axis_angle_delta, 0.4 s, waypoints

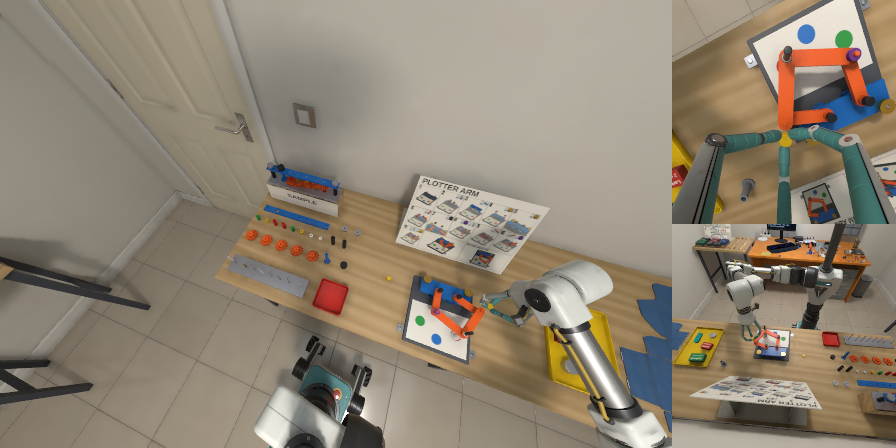R 580 -349 928, 0 0 -100, 73 68 0, 12, tips 0 -10 198, 11 7 199, -12 7 199. Base. Camera 242 23 1678, 44 24 -87, 47 -88 -1

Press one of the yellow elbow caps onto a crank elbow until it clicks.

position: -1.2 0.5 -1.9; rotation: 0.34 0.94 -0.04 0.8; gripper: 0.0; thumb: 0.0 1.0 -0.3; index: -1.7 -0.7 -0.7; middle: 1.8 -0.8 -0.7
base: 0.0 0.0 0.0
